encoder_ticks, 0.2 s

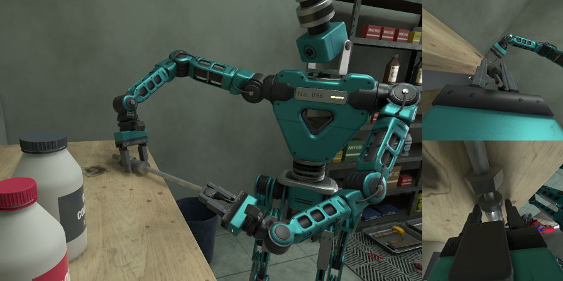R joints -15 105 -14 87 -54 60 -89, 364 -518 18, 8 26 -96, -96 30 0, 54. L joints 39 -10 -51 41 144 -61 95, 452 -221 37, -7 -95 30, -83 22 51, 27. Torso joints 215. Camera 1074 44 377, -88 -37 -28, -40 91 6
1878,3245,1885,3039,1438,2736,1036,54,2496,1931,1467,2520,3687,1359,3129,27,215

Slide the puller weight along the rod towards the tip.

1882,3248,1880,3040,1438,2735,1036,54,2495,1933,1466,2526,3687,1363,3133,0,215
